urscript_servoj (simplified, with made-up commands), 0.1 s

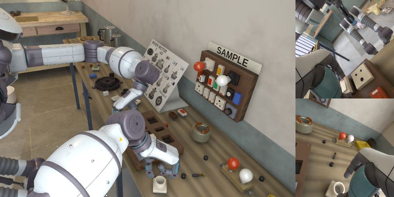R joints 137 95 -98 129 59 -77 66, 586 -510 82, 0 1 -100, 87 -49 -1, 28, tips 21 24 153, 22 92 155, 9 54 93. L joints 120 10 -84 89 125 -87 -106, 578 -212 68, 0 -30 -95, 100 2 0, 24, tips 22 -28 153, 22 -90 155, 9 -56 78. Torso joints 296. Camera 314 -902 686, 39 74 -54, 90 -44 4
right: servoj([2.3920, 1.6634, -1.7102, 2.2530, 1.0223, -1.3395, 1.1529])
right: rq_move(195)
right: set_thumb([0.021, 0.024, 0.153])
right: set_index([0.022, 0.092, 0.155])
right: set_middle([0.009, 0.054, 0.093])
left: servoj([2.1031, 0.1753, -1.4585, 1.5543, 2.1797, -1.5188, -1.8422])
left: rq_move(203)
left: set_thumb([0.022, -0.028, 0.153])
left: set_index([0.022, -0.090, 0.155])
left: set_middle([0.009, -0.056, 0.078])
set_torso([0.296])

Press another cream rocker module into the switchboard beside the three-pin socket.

right: set_index([0.021, 0.092, 0.155])
left: servoj([2.0939, 0.1760, -1.4615, 1.5548, 2.1706, -1.5154, -1.8463])
left: rq_move(235)
left: set_thumb([0.022, -0.041, 0.150])
left: set_index([0.023, -0.076, 0.152])
